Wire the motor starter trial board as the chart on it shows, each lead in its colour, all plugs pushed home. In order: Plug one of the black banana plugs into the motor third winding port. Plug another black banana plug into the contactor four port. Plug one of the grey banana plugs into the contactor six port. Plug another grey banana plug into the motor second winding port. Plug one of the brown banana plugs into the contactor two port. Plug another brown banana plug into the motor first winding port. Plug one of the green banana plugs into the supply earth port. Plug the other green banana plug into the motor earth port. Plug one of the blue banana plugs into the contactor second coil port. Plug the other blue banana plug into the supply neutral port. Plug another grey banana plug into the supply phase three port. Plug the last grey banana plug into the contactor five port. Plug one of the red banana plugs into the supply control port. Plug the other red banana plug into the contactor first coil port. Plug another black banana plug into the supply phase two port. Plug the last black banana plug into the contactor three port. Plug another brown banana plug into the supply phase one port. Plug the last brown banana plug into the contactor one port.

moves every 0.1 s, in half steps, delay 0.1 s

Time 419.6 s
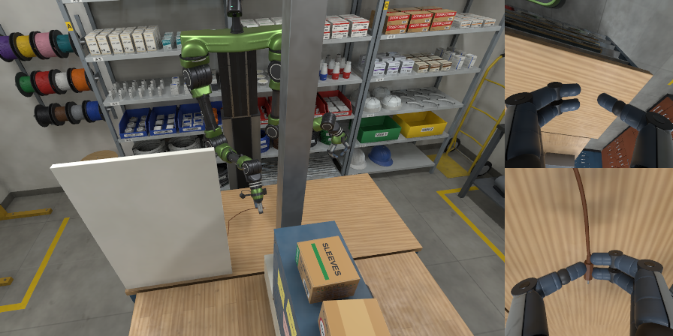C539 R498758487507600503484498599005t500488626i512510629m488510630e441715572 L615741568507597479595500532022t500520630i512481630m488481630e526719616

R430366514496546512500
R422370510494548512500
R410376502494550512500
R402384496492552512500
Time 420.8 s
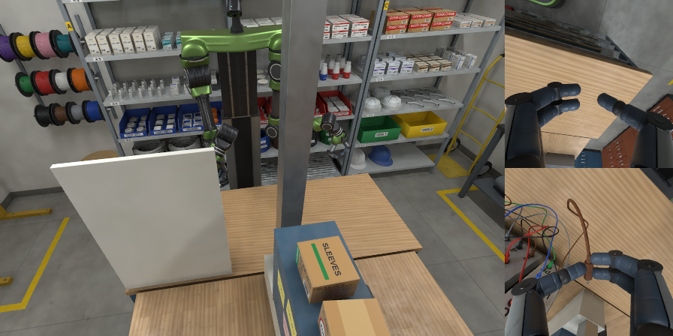C539 R450708481490599493563512577005t500488626i512510629m488510630e440711559 L615741568507597479595500532022t500520630i512481630m488481630e526719616

R382494417486560506500
R394508402484560506500
R408518394484556506500
R422524392484550508500
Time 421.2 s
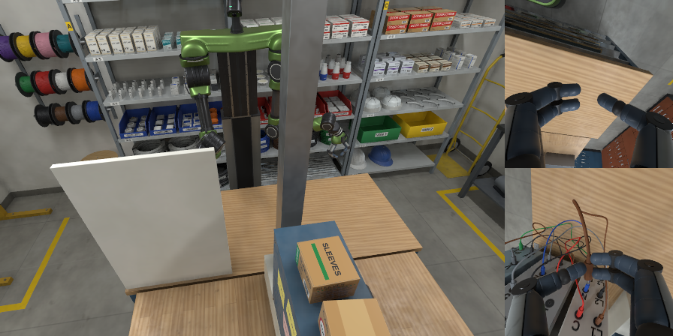C539 R428707466482598490586520546005t500488626i512510629m488510630e436707549 L614741568507597479595500532022t500520630i512481630m488481630e526719616

R442524399486538508500
R464520407490526506500
R486516418
R500512430
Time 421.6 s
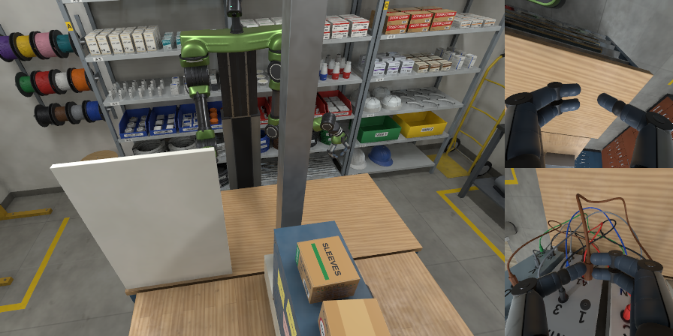C539 R419711448476596489593526525005t500488626i512510629m488510630e434699538 L614741567507597479595500532022t500520630i512481630m488481630e526719616

R505510446
R505506462496500500500
R504502480
hold
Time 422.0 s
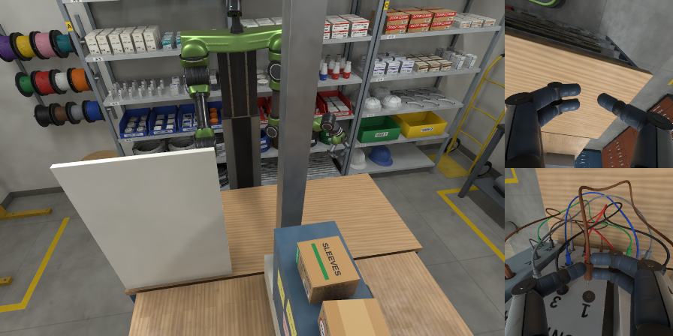C539 R419712439476596488594527523005t500488626i512510629m488510630e435693531 L614741567507597479595500532022t500520630i512481630m488481630e526719616

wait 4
R500500502
hold
hold
R502498492510498502500
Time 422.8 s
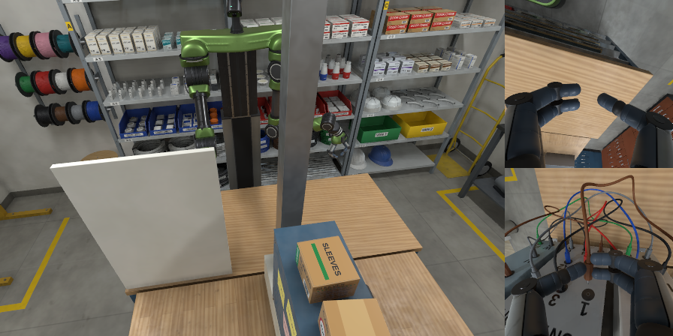C539 R419712438476596487594527523005t500488626i512510629m488510630e435693530 L614741567507597479595500532022t500520630i512481630m488481630e526719616

R502496482516498502500
R503496472516498502500
R503498472
R503498476
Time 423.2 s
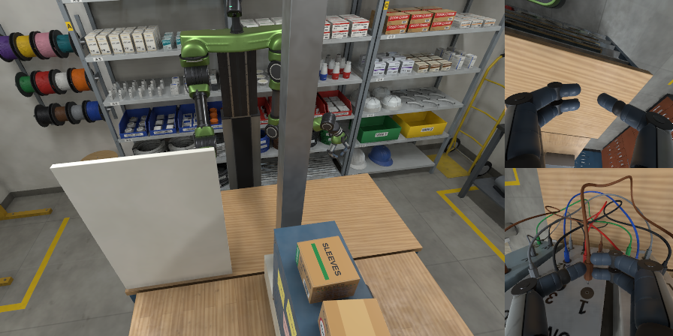C539 R420712436475597493593526526005t500488626i512510629m488510630e436688526 L614741568507597479595500532022t500520630i512481630m488481630e526719616

R502498480
R502498484
R500498486
R500498490
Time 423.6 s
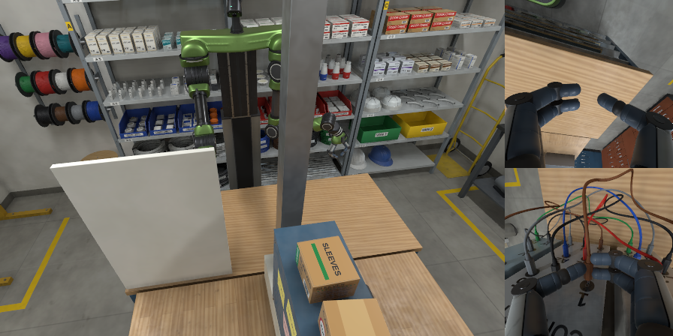C539 R420712432475597495593526526005t500488626i512510629m488510630e436684522 L614741567507597479595500532022t500520630i512481630m488481630e526719616

Rt500507497i500494497m500493497
Rt500508496m500492496
Rt500509496i500493497
Rm500491496
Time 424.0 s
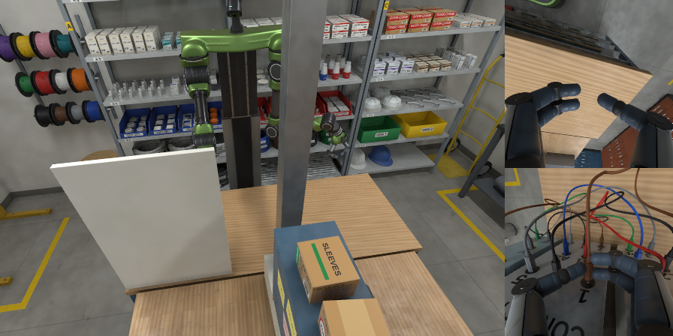C539 R420712431475597495593526526005t500488627i512511629m488510630e436682521 L614741568507597479595500532022t500520630i512481630m488481630e526719616

hold
hold
hold
R502500494t500513492i500489494m500488493
R502498488t500513491i500488493m500487493
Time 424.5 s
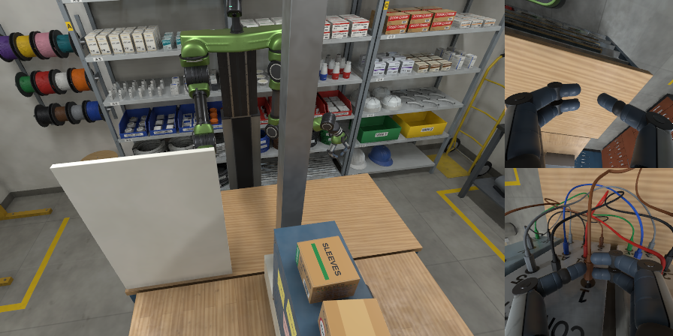C539 R420712431475597495593526526005t500489627i512511630m488510630e436682521 L614741568507597479595500532022t500520630i512481630m488481630e526719616

R504498482t500514491
R504498482
R504498480
R504498480
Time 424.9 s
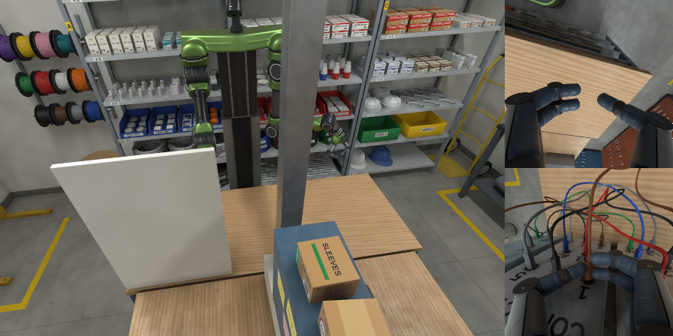C539 R421712429475597495593526526004t500489627i512511630m488510630e437680520 L614740568507597478595500532022t500520630i512481630m488481630e526719616

hold
hold
R502498494
R500498500
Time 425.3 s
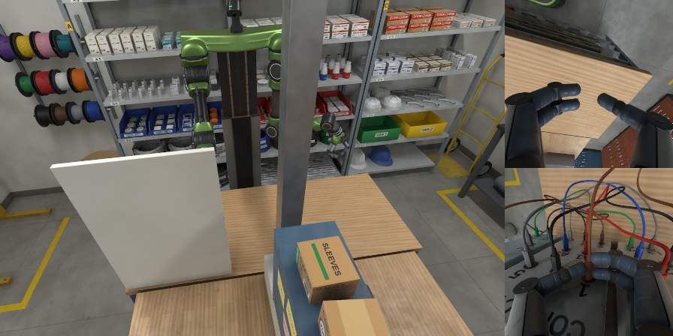C539 R421712428475597495593525526004t500490627i512511630m488510630e437679519 L614740568507597478595500532022t500520630i512481630m488481630e526719616

hold
hold
hold
hold
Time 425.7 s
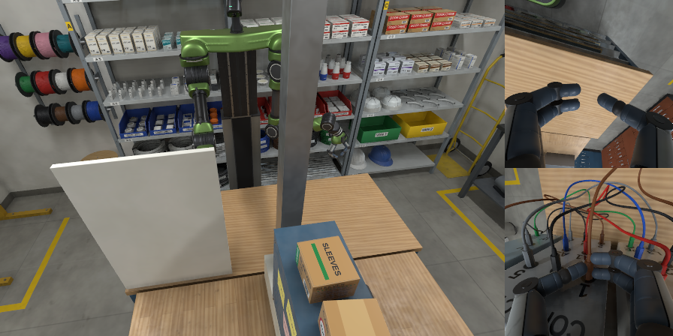C539 R421712428475597495593526526004t500490627i512511630m488510630e437680519 L614741567507597479595500532022t500520630i512481630m488481630e526719616

hold
R502498500t500511493i500490494m500488493
Rt500504498i500497497m500496497
R502498502t500494502i500505500m500505500
Rt500491502i500508500m500508500
R500498504t500491502i500508500m500509500
R498498510i500505501m500505501
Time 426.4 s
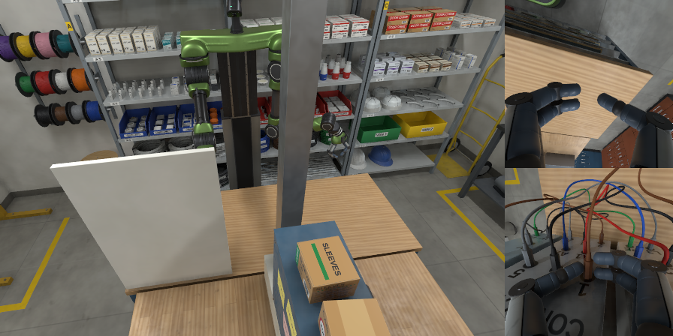C539 R421712428475597494593526526012t500485628i512514630m488514630e437680520 L614741567507597479595500532022t500520630i512481630m488481630e526719616

R496494522t500498501m500502500
R495492536
R493490554t500501500
R492488568
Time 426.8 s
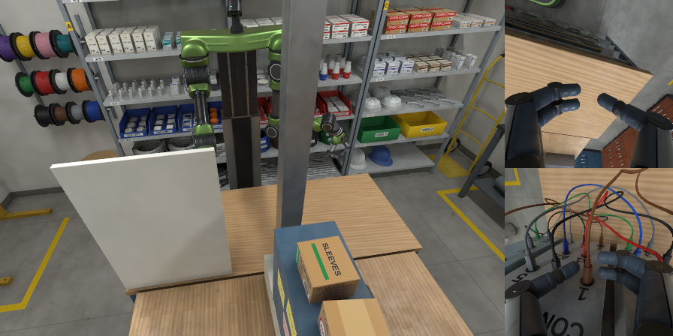C539 R421711432475597494593526526022t500480630i512519631m488519630e437683521 L614741568507597479595500532022t500520630i512481630m488481630e526719616

R488484584
R484482598
R471490611502502498500
R455504617502506494500
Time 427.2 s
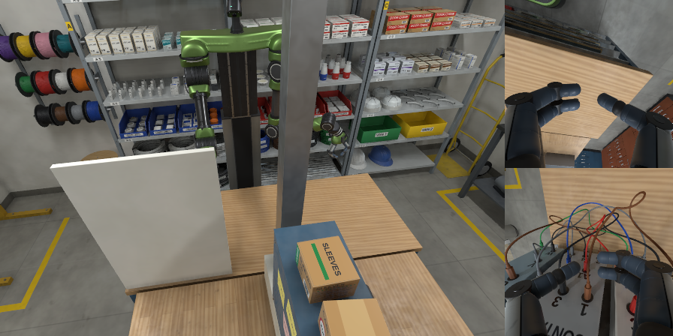C539 R419709445475597494593526526021t500480629i512519631m488519630e435693530 L614741567507597479595500532022t500520630i512481630m488481630e526719616

R433520620502508490500
R417534620502510488500
R409544620500510486500
R405548620498510486500
